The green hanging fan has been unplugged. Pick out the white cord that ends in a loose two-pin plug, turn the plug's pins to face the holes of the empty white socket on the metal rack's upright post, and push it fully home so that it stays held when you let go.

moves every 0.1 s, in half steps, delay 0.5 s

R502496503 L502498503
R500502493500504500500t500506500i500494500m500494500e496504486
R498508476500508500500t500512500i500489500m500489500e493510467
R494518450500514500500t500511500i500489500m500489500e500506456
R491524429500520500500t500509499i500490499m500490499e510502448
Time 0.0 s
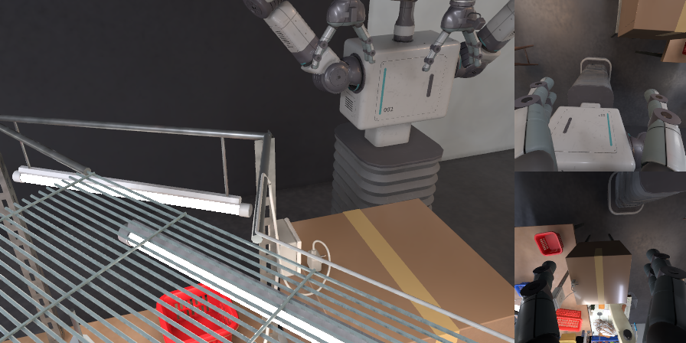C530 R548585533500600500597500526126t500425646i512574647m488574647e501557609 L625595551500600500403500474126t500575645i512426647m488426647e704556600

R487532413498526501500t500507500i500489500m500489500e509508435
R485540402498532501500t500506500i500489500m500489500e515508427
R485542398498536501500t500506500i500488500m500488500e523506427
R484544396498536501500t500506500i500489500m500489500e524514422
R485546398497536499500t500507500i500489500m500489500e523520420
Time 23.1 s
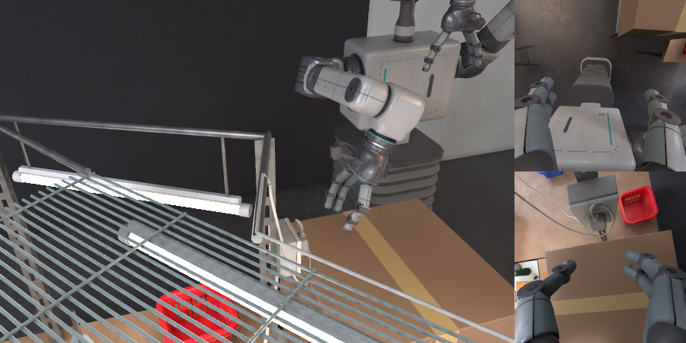C530 R535636438459590486484509598070t500456645i512544646m488543646e533596537 L625595551500600500403500474126t500575645i512426647m488426647e704556600

hold
hold
hold
hold
hold
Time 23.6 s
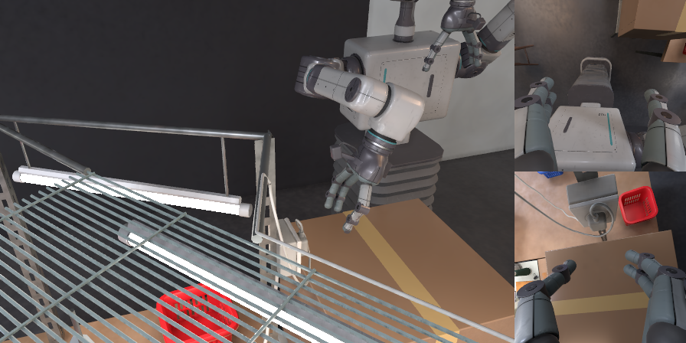C530 R535636438458590486484509598070t500456645i512544646m488543646e533596537 L625595551500600500403500474126t500575645i512426647m488426647e704556600

done
